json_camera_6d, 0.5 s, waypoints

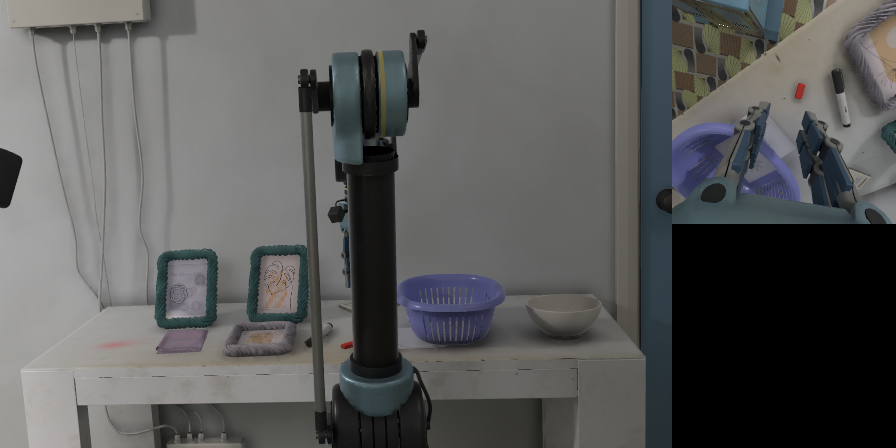R 57 107 1749, 5 99 16, -63 -9 77, 44. Camera 518, -5 -99 -15
{"arm": {"position": [0.057, 0.107, 1.749], "rotation": [-0.776, 0.142, -0.615, -0.628, -0.091, 0.773], "gripper": 0.044}}

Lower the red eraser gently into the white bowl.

{"arm": {"position": [0.026, 0.186, 1.768], "rotation": [-0.776, 0.129, -0.617, -0.629, -0.091, 0.772], "gripper": 0.043}}
